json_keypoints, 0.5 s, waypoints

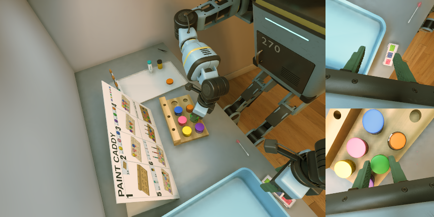R 485 -12 52, 18 -22 -96, -78 -62 0, 38. L 457 339 170, 2 -14 -99, -98 -20 1, 60. Base. Camera 748 329 683, -20 -56 -80, -90 43 -8
{"right": {"points": [463.4, 14.8, 167.5, 507.3, 6.5, 52.4, 461.8, -29.6, 52.3]}, "left": {"points": [454.5, 355.0, 288.6, 417.6, 330.7, 170.1, 496.2, 346.4, 169.5]}, "base": [0.0, 0.0, 0.000]}

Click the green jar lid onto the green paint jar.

{"right": {"points": [463.8, 14.4, 161.8, 503.9, 3.0, 46.7, 466.1, -27.0, 46.6]}, "left": {"points": [455.3, 354.8, 288.4, 418.0, 330.5, 169.9, 496.7, 346.3, 169.1]}, "base": [0.2, 0.0, 0.000]}
